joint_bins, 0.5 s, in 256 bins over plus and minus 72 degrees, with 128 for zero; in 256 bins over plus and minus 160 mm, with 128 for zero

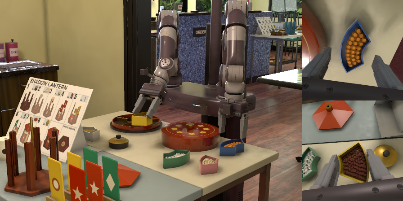R joints -42 29 15 93 -82 23 -73, 530 123 147, 70 11 -71, 14 -99 -1, 57. L joints 38 11 19 120 0 29 -37, 303 376 80, 0 0 -100, -2 100 0, 85. Torso joints 625. Base. Camera 1653 1325 583, -68 -70 -23, -72 70 0

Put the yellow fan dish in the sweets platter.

146 78 198 104 56 90 158 134 128 128 128 128 128 128 128 231 128 128 128 128
